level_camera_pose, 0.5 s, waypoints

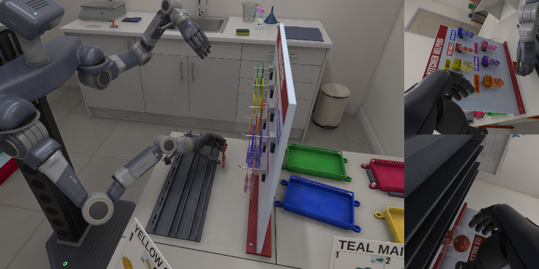R 69 718 819, 87 44 -24, 26 0 96, 63, tips 15 8 125, 21 85 126, 4 86 125, -12 86 121, -27 88 109. L -4 406 1087, 59 80 -11, -12 22 97, 64, tips 15 -7 125, 21 -86 126, 4 -86 125, -12 -86 122, -27 -89 109. Base. Camera 788, 0 60 80, 100 0 0
R517680455587544476526500596063t500500500i500500500m500500500r500500500l500500500 L499601522559580489488522597064t500500500i500500500m500500500r500500500l500500500 B500500500

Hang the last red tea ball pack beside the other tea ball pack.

R520681454587544477526500596063 L499601522559580489488522597063
